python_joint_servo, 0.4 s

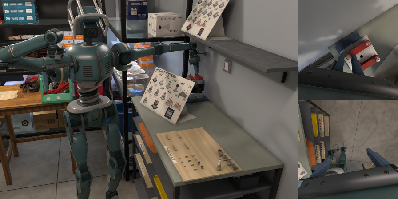R joints 135 63 -102 109 -61 111 -131, 360 -298 418, 0 0 -100, 0 -100 0, 110. L joints 92 103 -89 29 100 -80 -51, 115 853 205, 27 11 -96, 42 -91 1, 21. Torso joints 486. Base. Camera 1558 -643 842, -75 53 -40, 58 82 1
right.servo_j([2.362, 1.098, -1.774, 1.895, -1.057, 1.930, -2.287])
right.gripper.move(0.110)
left.servo_j([1.610, 1.806, -1.556, 0.510, 1.751, -1.405, -0.883])
left.gripper.move(0.021)
torso.move(0.486)
base.move(0.000, 0.000, 0.000)

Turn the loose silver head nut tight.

right.servo_j([2.361, 1.097, -1.774, 1.893, -1.057, 1.930, -2.287])
left.servo_j([1.490, 1.912, -1.546, 0.836, 1.617, -1.271, 0.065])
